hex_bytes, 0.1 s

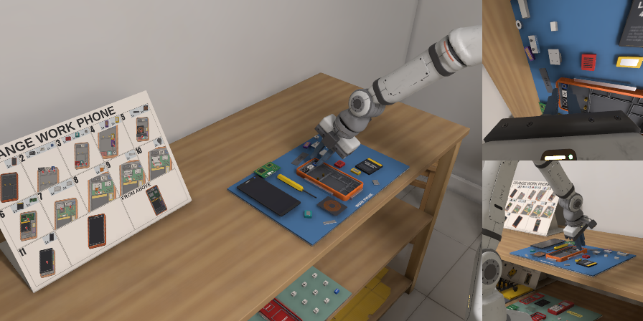R 211 733 1052, -43 88 21, 63 46 -63, 15. Camera 775, 0 58 82, 100 0 0

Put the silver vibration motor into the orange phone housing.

7FE7FB7F5800800800DCB
